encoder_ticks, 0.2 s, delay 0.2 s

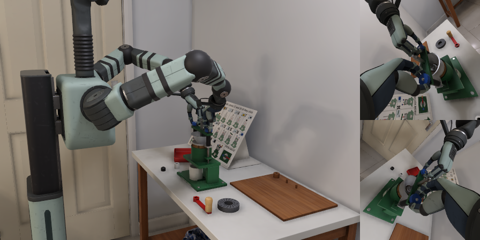R joints 121 27 57 93 29 -32 -86, 514 -43 242, -1 -1 -100, 18 98 -1, 22, tips 14 22 104, 19 56 105, 5 56 105, -8 34 51. L joints 122 35 59 101 34 -20 -78, 512 74 242, 0 0 -100, -42 91 0, 22, tips 12 -22 104, 20 -57 105, 5 -57 105, -8 -34 49. Torso joints 710. Base. Camera -131 -1227 609, 39 89 -24, 92 -40 0
3429,2359,2693,3104,2381,1689,1065,22,14,22,104,19,56,105,5,56,105,-8,34,51,3441,2449,2717,3202,2435,1823,1161,22,12,-22,104,20,-57,105,5,-57,105,-8,-34,49,710,0,0,2048

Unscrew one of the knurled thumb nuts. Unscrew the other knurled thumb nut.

3399,2128,2506,2772,2230,1158,621,7,12,35,100,19,50,104,5,50,103,-8,34,48,3489,2337,2757,3330,2689,2154,1855,7,15,-35,100,19,-48,103,5,-47,102,-8,-34,48,709,0,0,2048
